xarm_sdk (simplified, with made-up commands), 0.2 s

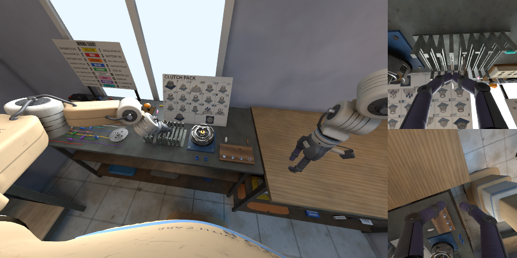R 362 -323 992, 0 0 -100, -92 38 0, 27, tips 0 -22 146, 0 22 146. L 519 225 908, 59 0 -81, 0 100 0, 0, tips 0 6 145, 0 -5 146. Base. Head 8 49. Camera 95 10 1440, 64 9 -76, 14 -99 0
right.set_servo_cartesian([361.6, -323.3, 992.2, 180.0, 0.2, -112.6])
right.set_gripper_position(184)
right.move_thumb(0.0, -22.2, 145.8)
right.move_index(0.0, 21.7, 146.5)
left.set_servo_cartesian([519.4, 224.9, 907.7, -180.0, 35.9, 179.8])
left.set_gripper_position(0)
left.move_thumb(0.0, 5.7, 144.6)
left.move_index(0.0, -5.5, 145.6)
base.move(0.0, 0.0, 0.0)
head.move(7.9, 49.2)

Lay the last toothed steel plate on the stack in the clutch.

right.set_servo_cartesian([361.7, -323.5, 992.1, 180.0, 0.2, -112.6])
right.set_gripper_position(186)
right.move_thumb(0.0, -21.3, 145.3)
right.move_index(0.0, 21.9, 146.3)
left.set_servo_cartesian([519.8, 225.4, 917.1, -180.0, 35.9, 179.8])
left.move_thumb(0.0, -21.0, 126.6)
left.move_index(0.0, 34.5, 114.8)
head.move(7.8, 49.3)
